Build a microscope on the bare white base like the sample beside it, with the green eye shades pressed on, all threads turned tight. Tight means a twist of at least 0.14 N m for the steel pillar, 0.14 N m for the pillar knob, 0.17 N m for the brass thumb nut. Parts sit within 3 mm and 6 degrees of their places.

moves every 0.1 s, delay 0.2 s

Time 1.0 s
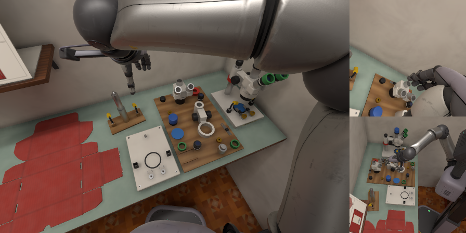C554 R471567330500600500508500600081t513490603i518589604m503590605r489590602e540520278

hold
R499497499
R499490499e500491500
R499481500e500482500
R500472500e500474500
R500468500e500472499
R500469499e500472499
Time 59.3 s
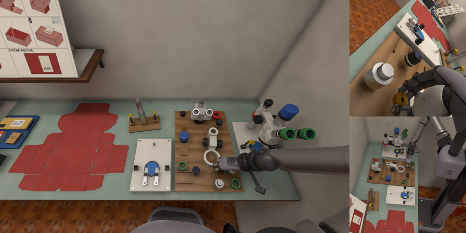C554 R545656294500600500402500518015t513525604i520553605m505553605r492535547e595550264

R479473496500477500500i499492498e479477512
R475477496500477500500
R472480495500477500500
R469484495499477500500
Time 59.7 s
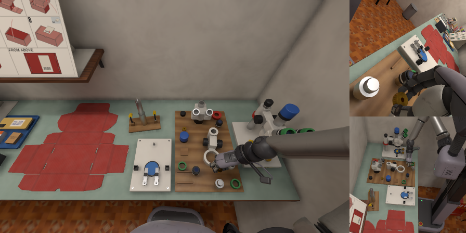C554 R539647293500600501400500491015t513525604i521553605m505553605r492536547e588541268

R468487495499476500500
R467490495500476500500
R466493494500477500500
R466494494500477500500
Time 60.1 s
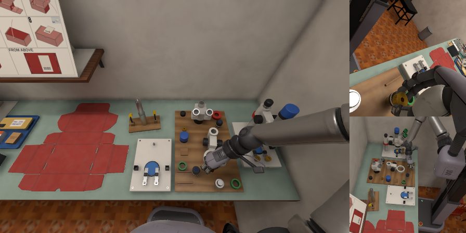C554 R529642291501600500407501464015t513525604i521553605m505553605r492536547e580537275

R465496494500477500500
R465497495500477500500
R465499495500477500500
R465500494500477500500
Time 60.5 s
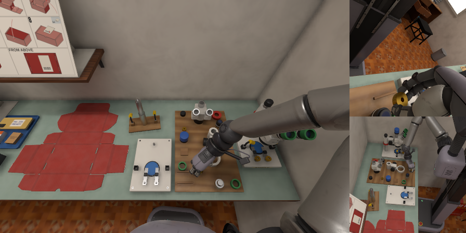C554 R517641289501600500420501440015t513525604i521553605m505553605r492536547e570536283

R465501494500477501500
R465502494500477501500
R466504494499477500500e459507518
R466505494500477500500
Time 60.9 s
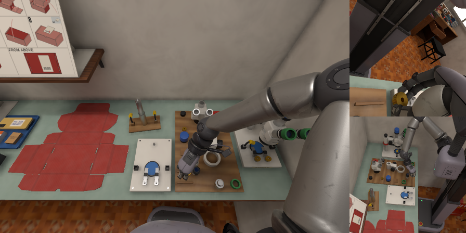C554 R506641288500600500439500421015t513525604i521553605m505553605r492536547e558538290

R466506494500477500500
R466507494500477501500
R467508495500477501500
R467510495500477500500
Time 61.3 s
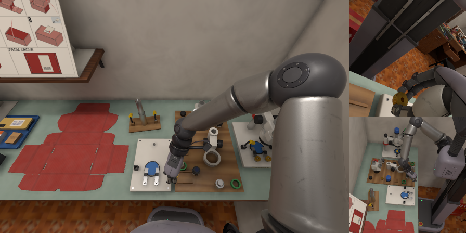C554 R495643286501600500463500407015t513525604i521553605m505553605r492536547e543541295

R468512495500477500500
R470516495500477500500
R473520495500477500500
R478521495500479500500
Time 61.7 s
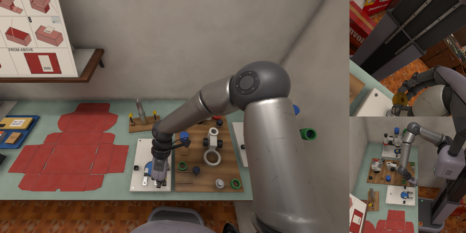C554 R484647284500600500490500401015t513525604i521553605m505553605r492536547e529547298

R485520497501482500500e476524503
R492515498501487501500e488519503
R497509499e496513503
hold
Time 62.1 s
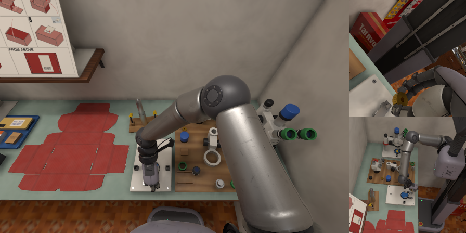C554 R478654283500600500512500401015t513525604i521553605m505553605r492536547e520556299

hold
R500500499500500500500
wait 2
R500502500
R500505501e501508502
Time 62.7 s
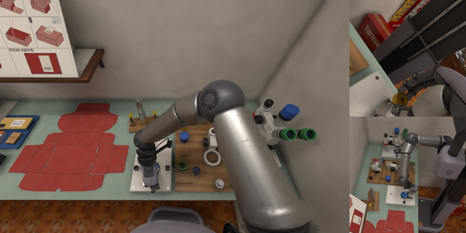C554 R478656283500600500515500401015t513525604i521553605m505553605r492536547e520557299

R500507501e505513504
R500507501
R500507500
R500506499
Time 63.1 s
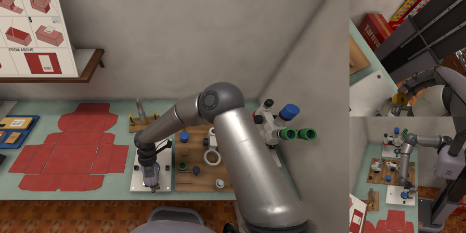C554 R478657283500600500515500401015t513525604i521553605m505553605r492536547e521560300

hold
hold
R500500500
hold
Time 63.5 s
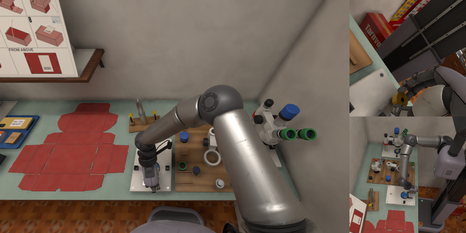C554 R478659283500600500515500401015t513525604i521553605m505553605r492536547e521561300

hold
hold
hold
R500500498
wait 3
R500501499
R500503499499504499500
R500504499499522500500
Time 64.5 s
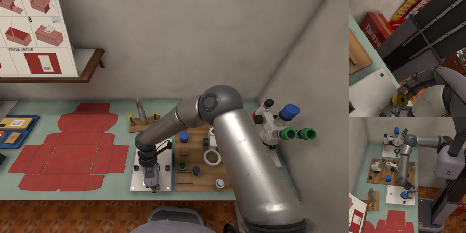C554 R478659283500600500515500401015t513525604i521553605m505552605r492536547e521561300

R500502499500544500500
R501501499500561500500t502516495m500493497
R501500499500568500500
R501500500500570500500
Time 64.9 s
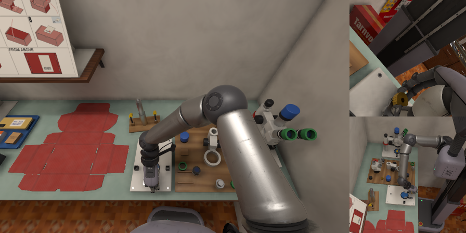C554 R478660283500600500485500401015t512524604i521552605m505552605r492536547e529561301

R501500500500570500500
R501501499500571500500
R501501499500571500500
R501500500500571500500e518510500
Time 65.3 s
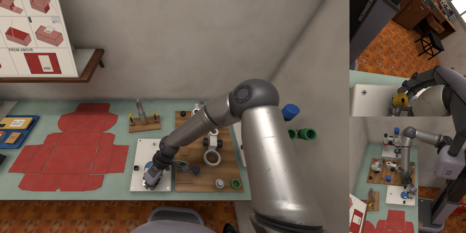C554 R478660283500600500418500443015t512525604i521552605m505552605r492536547e541557301

R502500499500564500500t503512497i498495498m500495498
R502500499500529499500t501504499i499498499m500498499
R501500499500489499500t500499500i500501500m500501500
R500500500500459500500t500497500i500501500m500501500
